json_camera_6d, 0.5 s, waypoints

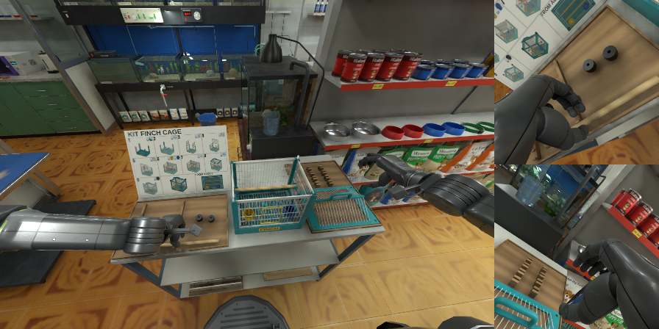R 418 33 577, -5 33 94, -11 -94 32, 60, tips 15 9 124, 21 84 126, 4 84 126, -12 84 122, -28 87 109. L -231 253 557, -6 82 57, 12 57 -81, 19, tips 15 -30 124, 24 -63 125, 6 -64 125, -10 -41 66, -22 -39 59. Base. Head -5 43. Camera 628, 0 -73 -68
{"right": {"position": [0.418, 0.033, 0.577], "rotation": [-0.993, 0.084, -0.082, -0.106, -0.941, 0.321], "gripper": 0.060, "thumb": [0.015, 0.009, 0.124], "index": [0.021, 0.084, 0.126], "middle": [0.004, 0.084, 0.126], "ring": [-0.012, 0.084, 0.122], "little": [-0.028, 0.087, 0.109]}, "left": {"position": [-0.231, 0.253, 0.557], "rotation": [0.990, -0.020, 0.137, 0.124, 0.568, -0.814], "gripper": 0.019, "thumb": [0.015, -0.030, 0.124], "index": [0.024, -0.063, 0.125], "middle": [0.006, -0.064, 0.125], "ring": [-0.010, -0.041, 0.066], "little": [-0.022, -0.039, 0.059]}, "base": [0.000, 0.000, 0.000], "head": [-0.086, 0.751]}

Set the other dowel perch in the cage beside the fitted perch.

{"right": {"position": [0.418, 0.033, 0.577], "rotation": [-0.993, 0.084, -0.082, -0.106, -0.941, 0.321], "gripper": 0.060, "thumb": [0.015, 0.010, 0.124], "index": [0.021, 0.085, 0.126], "middle": [0.004, 0.085, 0.126], "ring": [-0.012, 0.085, 0.122], "little": [-0.027, 0.087, 0.109]}, "left": {"position": [-0.231, 0.255, 0.561], "rotation": [0.990, -0.021, 0.136, 0.124, 0.570, -0.812], "gripper": 0.019, "thumb": [0.015, -0.030, 0.125], "index": [0.024, -0.063, 0.125], "middle": [0.006, -0.063, 0.125], "ring": [-0.010, -0.041, 0.066], "little": [-0.021, -0.039, 0.059]}, "base": [0.000, 0.000, 0.000], "head": [-0.085, 0.749]}
